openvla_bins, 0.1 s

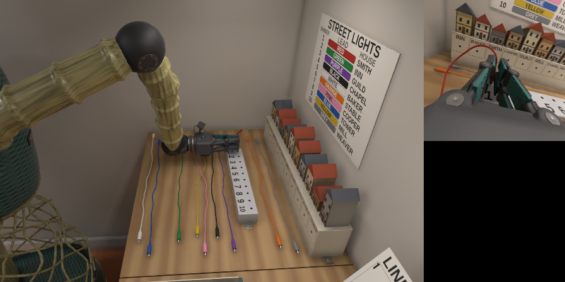R 85 5 1141, 100 -3 6, 7 56 -83, 9. Base. Camera 718, 1 -83 -55

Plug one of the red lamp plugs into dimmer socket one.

128 130 129 128 128 128 1 128 128 128
